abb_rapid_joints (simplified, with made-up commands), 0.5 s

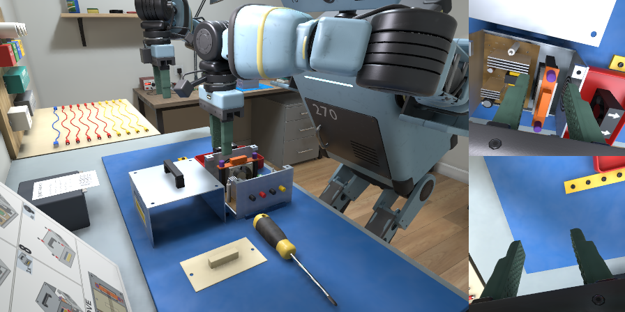R joints 138 38 -87 87 -76 105 -129, 547 -221 200, 0 0 -100, -1 100 0, 50. L joints 137 19 -94 91 -75 91 -108, 509 50 129, 0 0 -100, 0 -100 0, 38. Torso joints 357. Base. Camera 768 583 365, -44 -80 -40, -88 48 -1
T_ROB_R: MoveAbsJ [138.4,37.8,-87.2,87.0,-76.3,104.6,-129.1], v10, fine, tool0;
T_ROB_R: g_MoveTo 49.6;
T_ROB_L: MoveAbsJ [136.6,19.2,-94.3,91.3,-74.8,90.5,-108.3], v10, fine, tool0;
T_ROB_L: g_MoveTo 37.8;
Set_torso [357.3];
Set_base [0.0,0.0,0.0];

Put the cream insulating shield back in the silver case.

T_ROB_L: MoveAbsJ [137.2,30.3,-95.9,88.0,-75.6,92.9,-122.6], v300, fine, tool0;
